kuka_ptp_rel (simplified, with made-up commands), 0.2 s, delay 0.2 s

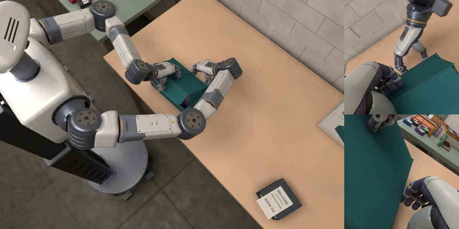R joints 62 31 -69 51 -65 79 97, 594 -182 856, -15 13 -98, -5 99 14, 55, tips 15 12 124, 21 82 125, 4 82 125, -13 83 122, -27 85 110. L joints 74 -2 -92 103 32 -99 106, 448 -151 959, 8 -10 -99, -100 -5 -8, 63, tips 15 -8 124, 21 -86 125, 4 -86 126, -13 -86 121, -27 -88 109. Torso joints 730. Camera 140 -618 1933, 20 33 -92, 75 -66 -7

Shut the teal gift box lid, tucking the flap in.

R: GRIP(55.4)
L: PTP_REL {A1 0.10, A2 -0.29, A3 -0.68, A4 -0.31, A5 -0.79, A6 -0.03, A7 0.07}
L: GRIP(59.1)
